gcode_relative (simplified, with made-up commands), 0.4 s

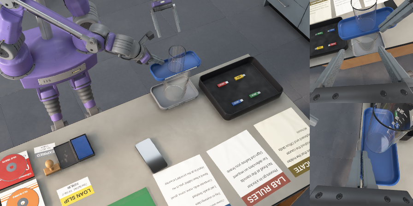R 314 370 206, -1 70 -71, 100 0 -1, 3. L 225 457 261, 71 -5 -70, -14 -99 -7, 80. Camera 1191 -144 1302, -51 29 -81, 46 89 2

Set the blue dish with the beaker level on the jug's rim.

T1 G91 G1 X-0.1 Y6.9 Z-0.1 A0.3 B-0.4 C0.0 S0.0
